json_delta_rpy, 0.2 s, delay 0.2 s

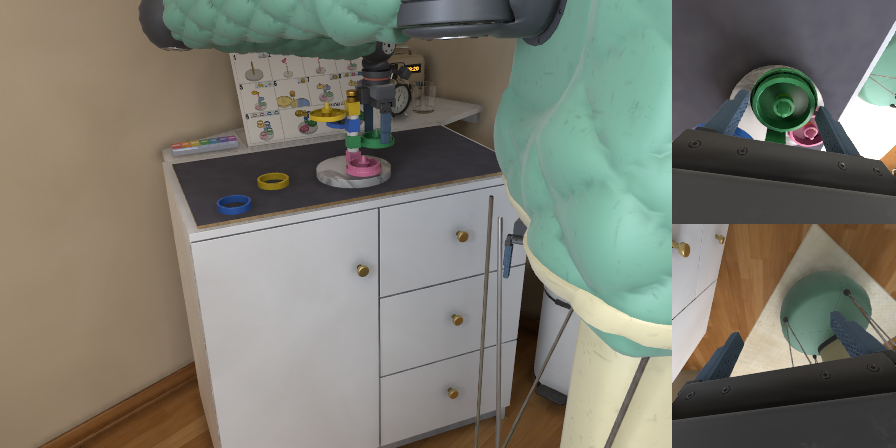R 441 -82 656, -14 10 -98, -56 -83 0, 110. L 759 200 905, 0 0 -100, -97 -22 0, 85. Camera -634 472 1329, 90 -11 -42, -13 -99 -3

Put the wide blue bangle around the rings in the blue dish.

{"left": {"position": {"x": -8.1, "y": -3.9, "z": 12.8}}}
